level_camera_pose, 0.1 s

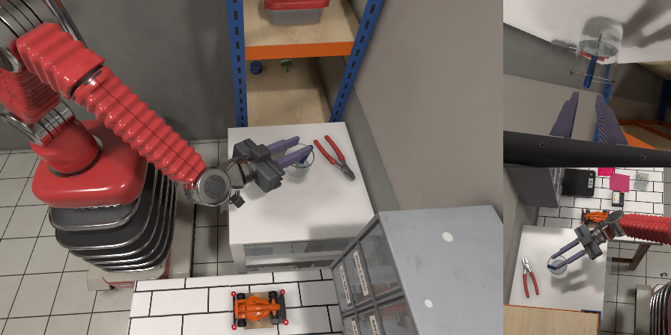R 114 561 427, 78 27 57, -61 8 79, 31. Camera 874, -1 84 54, 100 2 0
R529640357578527557439508579031

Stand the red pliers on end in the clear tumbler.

R530639358571538559432516572071
